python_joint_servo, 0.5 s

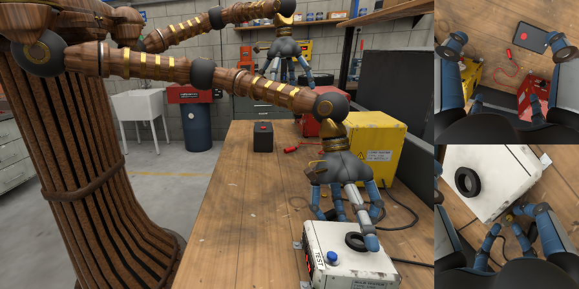R joints -34 79 96 69 -96 -61 -120, 865 -339 37, 14 -37 -92, 5 93 -37, 150, tips 0 -140 159, 33 0 179, 0 30 179, -33 0 179. L joints 37 107 -95 89 109 -82 24, 754 159 297, 2 -7 -100, -89 44 -5, 195, tips 0 110 179, 110 0 179, 0 -110 179, -110 0 179. Torso joints 371. Camera 653 -813 442, -17 91 -38, 98 16 -6
right.servo_j([-0.595, 1.375, 1.681, 1.201, -1.671, -1.058, -2.089])
right.gripper.move(0.150)
right.move_thumb(0.000, -0.140, 0.159)
right.move_index(0.033, 0.000, 0.179)
right.move_middle(0.000, 0.030, 0.179)
right.move_ring(-0.033, 0.000, 0.179)
left.servo_j([0.652, 1.876, -1.651, 1.551, 1.900, -1.432, 0.412])
left.gripper.move(0.195)
left.move_thumb(0.000, 0.110, 0.179)
left.move_index(0.110, 0.000, 0.179)
left.move_middle(0.000, -0.110, 0.179)
left.move_ring(-0.110, 0.000, 0.179)
torso.move(0.371)

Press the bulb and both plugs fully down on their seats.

right.servo_j([-0.597, 1.375, 1.679, 1.197, -1.671, -1.060, -2.083])
right.gripper.move(0.151)
right.move_index(0.030, 0.000, 0.179)
right.move_ring(-0.030, 0.000, 0.179)
